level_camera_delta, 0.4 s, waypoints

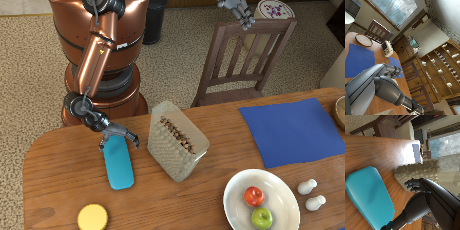R -33 911 459, 12 90 -42, 96 0 28, 81, tips 12 -18 99, 17 97 99, 3 98 101, -11 98 97. L 236 455 627, -1 -4 -100, -93 -38 2, 81, tips 13 10 103, 18 -89 104, 3 -89 105, -11 -90 102. Camera 1747, 13 82 55, 99 -16 0

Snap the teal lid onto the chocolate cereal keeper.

R495572501500501500500t500500500i500501500m500499500r500500500 L500500500
